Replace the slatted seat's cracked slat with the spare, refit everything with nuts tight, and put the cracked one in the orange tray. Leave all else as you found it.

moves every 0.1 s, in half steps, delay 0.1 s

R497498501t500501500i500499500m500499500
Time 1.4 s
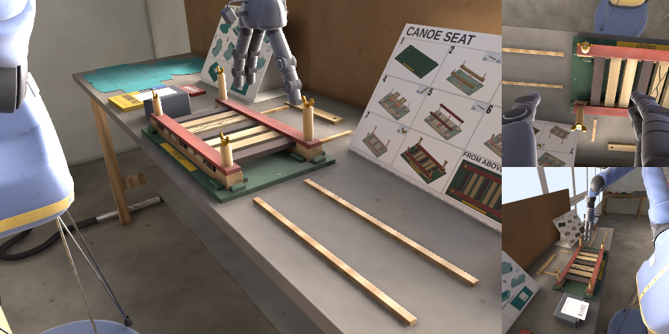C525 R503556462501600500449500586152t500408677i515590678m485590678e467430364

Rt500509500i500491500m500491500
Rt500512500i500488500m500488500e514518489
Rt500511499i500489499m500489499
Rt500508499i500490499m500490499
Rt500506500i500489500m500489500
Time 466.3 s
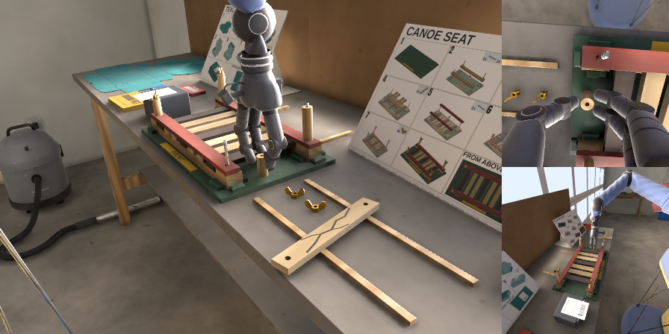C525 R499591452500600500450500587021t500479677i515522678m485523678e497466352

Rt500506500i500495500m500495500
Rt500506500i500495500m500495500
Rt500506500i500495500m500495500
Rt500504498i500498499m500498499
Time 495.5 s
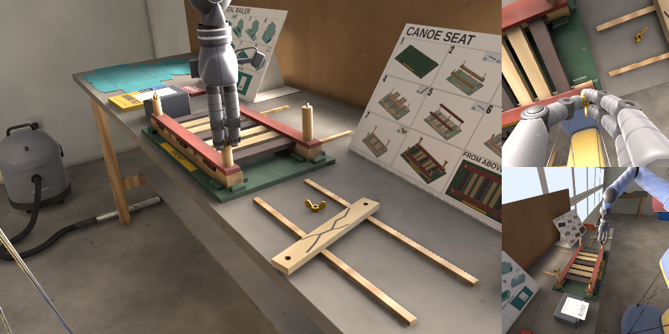C525 R481575446500600500496500400003t500484676i515506677m485512678e490454345

R497496501500600500500e502510496
R497498501500600500500
R497498501500598500500
R497496501500598500500e502510496
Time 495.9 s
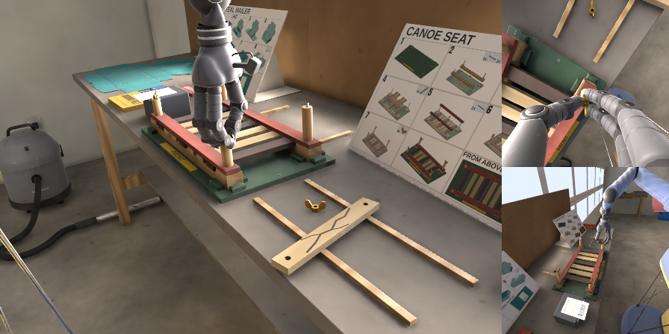C525 R481575446500600500432500427002t500484676i515506677m485512678e491456345

R497498503500598500500
R497498503500600500500i500491497m500481492
R498496504500600500500e502512494
R498498504500600500500
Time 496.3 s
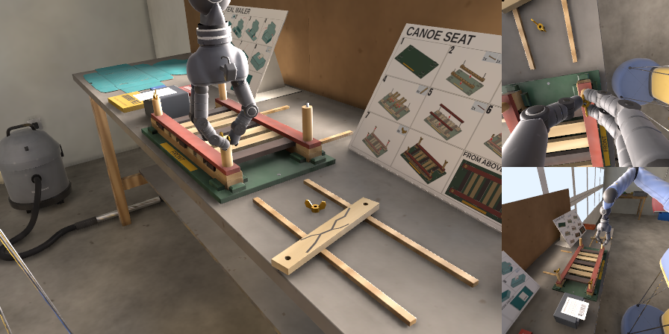C525 R481575446500600500402500480002t500484676i515506677m485513679e491457344

R498498504500598500500e502510494
R498498504500600500500i500493497m500478490
R500498504499590497500
R500498504501556498500i500495498
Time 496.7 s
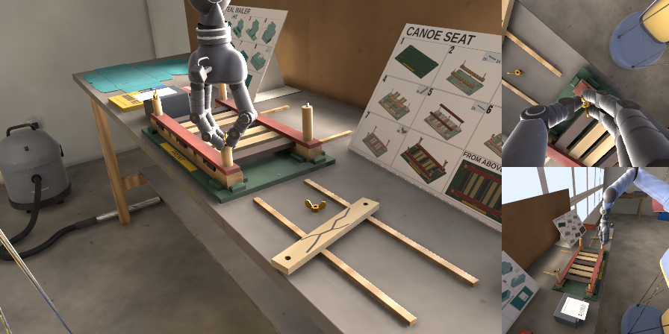C525 R481575446500600500416500554002t500484676i515504676m485514679e492458344

R501498503
hold
R501498503500502500500
Re498498499
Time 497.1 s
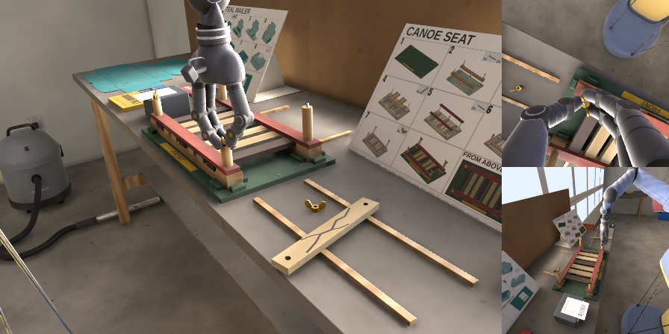C525 R481575446500600500421500561002t500484676i515504676m485515679e492459344

Ri500496498m500476489
hold
hold
hold
R501498503501504498500
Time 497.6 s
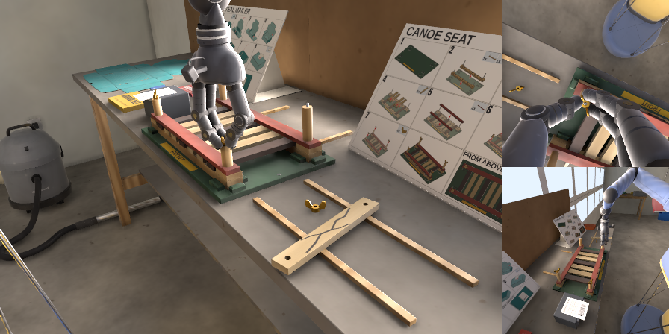C525 R481575446500600500421500562002t500484676i515504676m485515679e492458344

R501498503501522498500
R501498503500536500500
R501498503500528500500
hold
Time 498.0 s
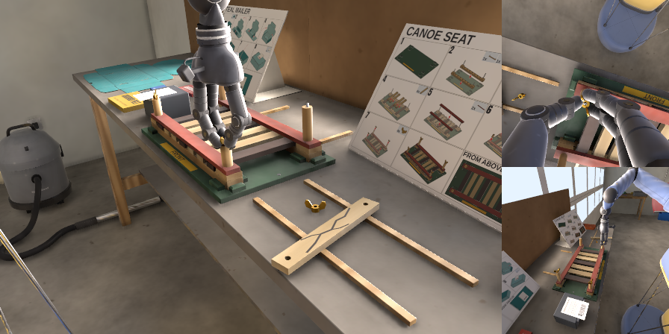C525 R481575446500600500433499574002t500484676i515504676m485515679e492459344

Rt500516493i500497500m500475488
hold
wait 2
R501498503499510497500
R501498503499538497500i500499499m500474487e501502498
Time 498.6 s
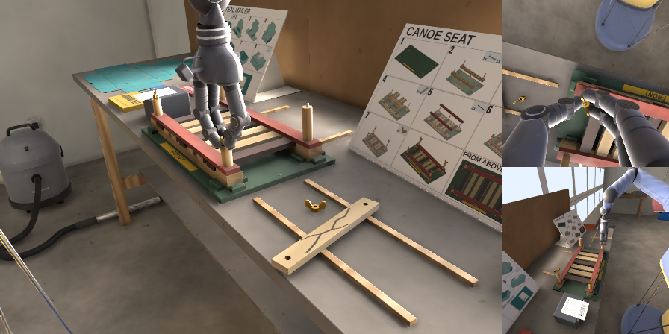C525 R481575446500600500434499575003t500484676i515504677m485515679e492459344

R503498503501560498500m500475488
R504498502500546500500m500477489
R504498502500520500500i500501501
Ri500502501m500472487
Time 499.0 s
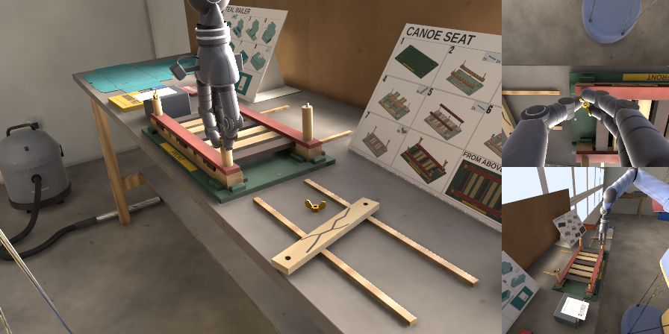C525 R481575446499600500458500591003t500484676i515502676m485518680e493460344

Rm500470486
Rt500511495m500478491
Rt500503499i500501500m500493498
Rt500499500m500501500
Rt500498500i500503500m500502500
